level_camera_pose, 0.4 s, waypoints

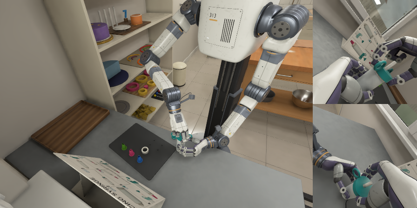R 87 648 517, 0 100 1, 28 1 -96, 46, tips 15 16 124, 24 77 125, 6 76 125, -10 42 56, -22 42 51. L 87 707 517, -93 0 37, 37 3 93, 36, tips 15 -20 124, 21 -71 125, 4 -71 125, -12 -72 121, -28 -69 109. Camera 787, -4 64 77, 100 6 0
R522662379500600501528501404046t500500500i500500500m500500500r500500500l500500500 L522677379407500537537503593036t500500500i500500500m500500500r500500500l500500500

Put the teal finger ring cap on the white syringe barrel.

R522663379500600500442500418031t501522495i499489498m500490498 L522677379407500537537503593022t500468490i499516496m500509497r500504499l501502500
